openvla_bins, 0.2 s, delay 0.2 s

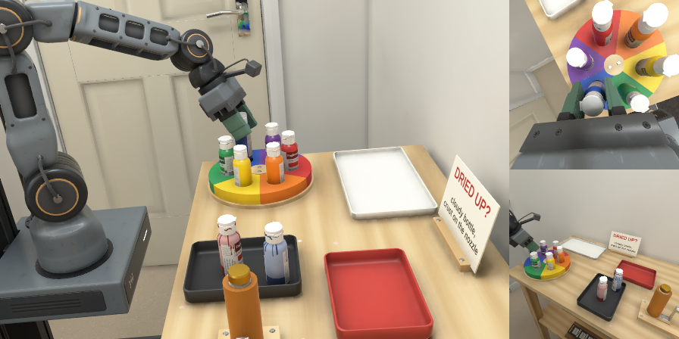R -22 -86 1089, 56 80 23, -28 44 -85, 32. Base. Camera 492, -9 -90 -43

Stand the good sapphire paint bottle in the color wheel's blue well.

129 137 132 128 128 128 79 128 128 128
